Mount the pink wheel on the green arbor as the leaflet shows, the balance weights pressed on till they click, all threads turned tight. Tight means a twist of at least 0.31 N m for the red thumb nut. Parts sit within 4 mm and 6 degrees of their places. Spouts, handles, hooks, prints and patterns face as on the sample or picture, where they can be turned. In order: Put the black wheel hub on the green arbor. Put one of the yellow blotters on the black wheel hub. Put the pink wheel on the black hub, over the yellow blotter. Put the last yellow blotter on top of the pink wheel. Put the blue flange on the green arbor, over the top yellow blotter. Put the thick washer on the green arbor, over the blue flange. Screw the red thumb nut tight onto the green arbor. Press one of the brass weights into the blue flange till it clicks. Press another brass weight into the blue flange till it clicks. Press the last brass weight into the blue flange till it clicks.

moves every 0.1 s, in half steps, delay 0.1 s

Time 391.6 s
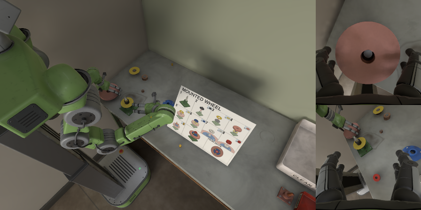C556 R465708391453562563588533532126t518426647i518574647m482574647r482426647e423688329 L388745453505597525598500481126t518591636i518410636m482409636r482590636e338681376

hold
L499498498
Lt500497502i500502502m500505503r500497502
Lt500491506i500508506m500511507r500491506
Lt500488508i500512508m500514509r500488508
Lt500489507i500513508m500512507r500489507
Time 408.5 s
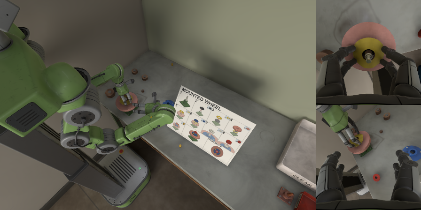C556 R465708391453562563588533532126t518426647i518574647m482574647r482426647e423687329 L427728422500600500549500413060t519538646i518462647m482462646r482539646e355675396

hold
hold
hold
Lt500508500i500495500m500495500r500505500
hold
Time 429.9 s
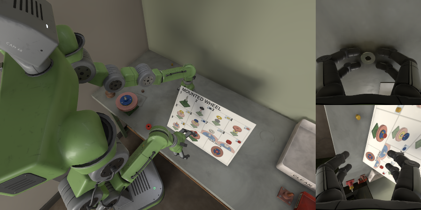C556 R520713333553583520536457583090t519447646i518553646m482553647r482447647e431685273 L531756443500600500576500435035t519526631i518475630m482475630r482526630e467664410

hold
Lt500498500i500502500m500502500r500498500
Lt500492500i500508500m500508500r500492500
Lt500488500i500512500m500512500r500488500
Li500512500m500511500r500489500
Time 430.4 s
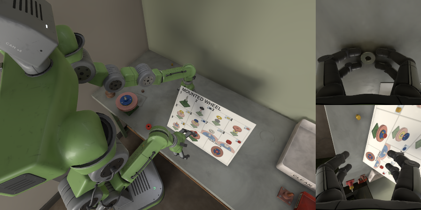C556 R520713333553583520537457583090t519447646i518553646m482553647r482447647e431685273 L531756443500600500576500435026t519521630i518479630m482479630r482522630e467664410

Lt500493500i500505500m500504500r500496500
Lt500496500i500504500m500504500r500495500
Lt500505499i500503498m500503498r500497498
Lt500503498i500507496m500507496r500493496
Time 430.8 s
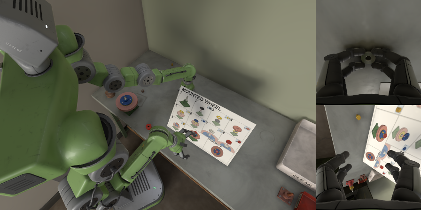C556 R520713333553583520536457583090t519447646i518553646m482553647r482447647e431685273 L531756443500600500576500435012t519513631i518486631m482485631r482515631e467664410

Lt500500497i500510494m500510494r500490494
Lm500510495r500489495
hold
hold
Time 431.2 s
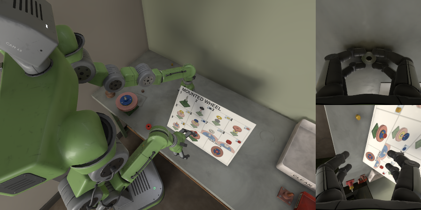C556 R520713333553583520536457583090t519447646i518553646m482553647r482447647e431685273 L531756444500600500576500435012t519515628i518487630m482487630r482517630e467664410

L494486495
L484470491
L466460482500504500500i500508496m500508496
L450458475500510500500r500487493
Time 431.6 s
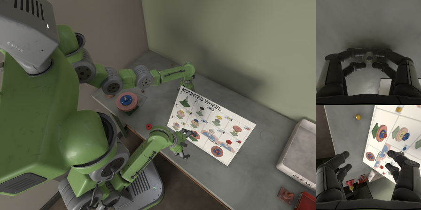C556 R520713333552583519537457583090t519447646i518553646m482553647r482447647e431685273 L529752442500600500576500434012t519516628i518488629m482487629r482517631e464666409

L444462474500510500500i500507497
L449468477499510502500
L458476481499508502500e461516480
L468482483499506502500e470514484
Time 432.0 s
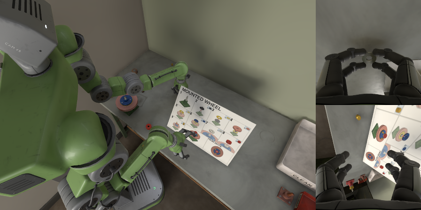C556 R519713333553583520536457583090t519447646i518553646m482553647r482447647e431685273 L518745437501600500570500429012t519516628i518488629m482487630r482517631e451671402

L477488487
L485492493
L491496496
L495498498
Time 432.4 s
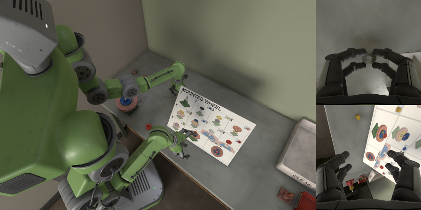C556 R520713333553583520537457583090t519447646i518553646m482553647r482447647e431685273 L514743435500600500569500428012t519516628i518488629m482487630r482517631e446673399

hold
Lr500487492
Lm500507496
B493504500
B482511499
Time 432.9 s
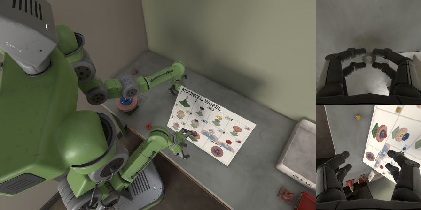C556 R520713333553583520537457583090t519447646i518553646m482553647r482447647e431685273 L514743435500600500569500428012t519516628i518488629m482487630r482517631e446673399

B469518498
B459524498
B452529498
B448531497
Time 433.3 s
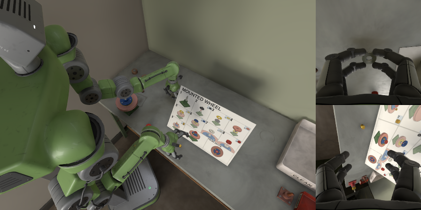C556 R508713333552583519537457583090t519447646i518553646m482553647r482447647e417685274 L502743436499600500569500428012t519516628i518488629m482487630r482517631e432673400

B449530497
L506502501500502500500 B452528497
B460524498
B470518498
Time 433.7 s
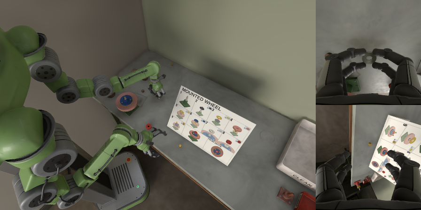C556 R480712336553583519537457582090t519447646i518553646m482553647r482447647e392685277 L476742439501600500568500427012t519516628i518488629m482487630r482517631e408673403

Li500506497r500486492 B482511499
hold
hold
hold
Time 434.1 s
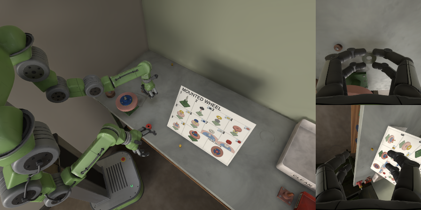C556 R469712337553582519538457582090t519447646i518553646m482553647r482447647e381685279 L465742439501600500567499426012t519515628i518488629m482487630r482517631e398673404

hold
hold
Lr500486491
hold
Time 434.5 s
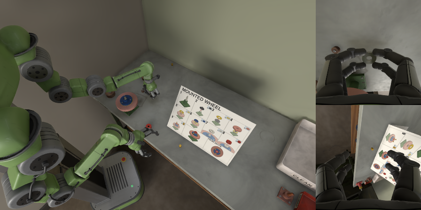C556 R472713337553583519538457582090t519447646i518553646m482553647r482447647e382685278 L468743439500600500567500426012t519515628i518488629m482487630r482517631e399673404

hold
hold
hold
L492482494
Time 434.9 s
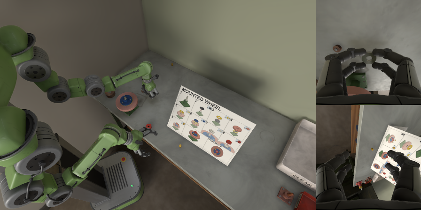C556 R471713337553583519538457582090t519447646i518553646m482553647r482447647e381685278 L467743439500600500567500426012t519515628i518487630m482487630r482517631e398673404

L476462490500502500500
L449448478500506500500
L425446467500510500500
L413446460500516500500
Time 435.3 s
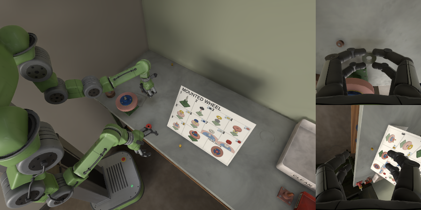C556 R471713337553583519538457582090t519447646i518553646m482553647r482447647e381685278 L462736437500600500566500425012t519515628i518487630m482487630r482517631e393672401

L409450458499518502500
L411454459498518504500
L416456462498516504500i500506498
L425462467499514502500e438490467
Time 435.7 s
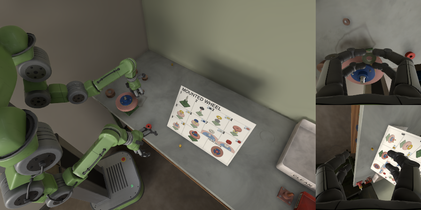C556 R471713337553583519538457582090t519447646i518553646m482553647r482447647e382685278 L443725429501600500557500418012t519515628i518487630m482487630r482517631e375671393

L436470472499510502500e447494472
L450486478499508502500i500507497
L463502484
L480512491
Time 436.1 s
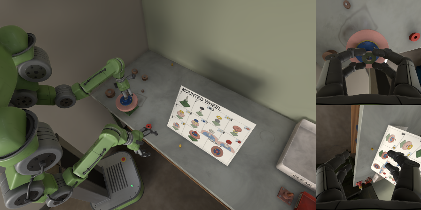C556 R471713337553583519538457582090t519447646i518553646m482553647r482447647e382685279 L430719423501600501550500413012t519515628i518487630m482487630r482517631e363670386

L493514497
L498510499499500502500
L500506500
hold
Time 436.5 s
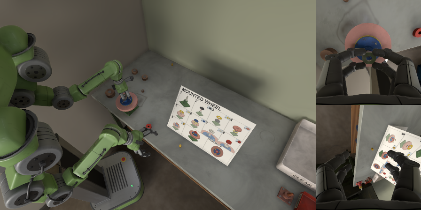C556 R471713337553583519538457582090t519447646i518553646m482553647r482447647e382685278 L427721421500600500549500413012t519515628i518487630m482487630r482517631e361670385

hold
hold
hold
L496502500
L495508502
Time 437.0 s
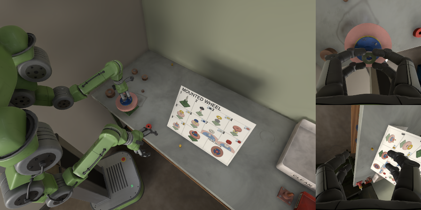C556 R471713337553583519538457582090t519447646i518553646m482553647r482447647e382685278 L427722421500600500549500413012t519515628i518487630m482487630r482517631e361671385

L496512500
L498516499
L498516499
L498516499i500507496
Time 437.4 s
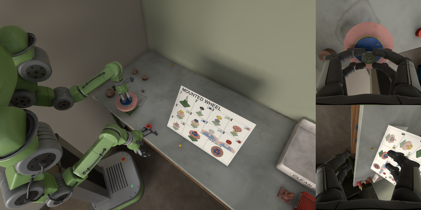C556 R471713337553583519538457582090t519447646i518553646m482553647r482447647e382685278 L427725422500600500549500413012t519515628i518487630m482487630r482517631e360672385

L498514499
L500508500
L500504500
hold
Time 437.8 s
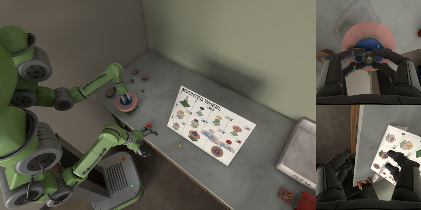C556 R471713337553583519538457582090t519447646i518553646m482553647r482447647e382685278 L427727422500600500549500413012t519515628i518487630m482487630r482517631e360673384

hold
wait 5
L498500499t500499500i500504498m500504498r500493496
Lt500501500i500501500m500501500r500499500
Li500499500m500499500r500501500
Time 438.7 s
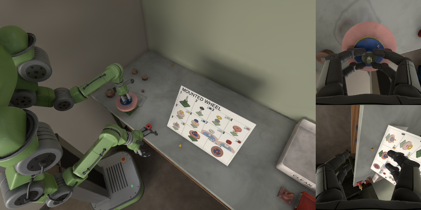C556 R471713337553583519538457582090t519447646i518553646m482553647r482447647e382685278 L427728422500600500549500413012t519515628i518487630m482487630r482517630e360673384

Lt500502500i500498500m500498500r500502500
Lt500503500i500497500m500497500r500503500
Lt500503500i500496500m500496500r500503500
Lt500508501i500489500m500490500r500508500
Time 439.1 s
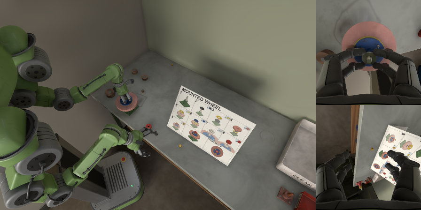C556 R471713337553583519538457582090t519447646i518553646m482553647r482447647e382685278 L427728422500600500549500413015t519517628i518486630m482485630r482518630e360673384

Lt500507502i500490500m500490501
Li500492500r500505500
Lt500502501
hold
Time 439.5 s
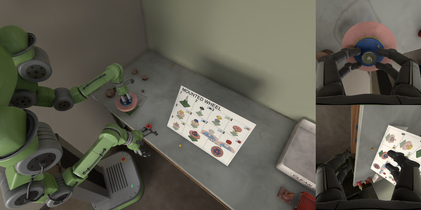C556 R471713337553583519538457582090t519447646i518553646m482553647r482447647e382685278 L427728422500600500549500413033t519525630i518476630m482475631r482526631e360673384

hold
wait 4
R511490494493490497500 L501476498t500502500i500498500m500498500r500502500
R524482489485480495500 L506454492
R527482488481476494500 L518452478
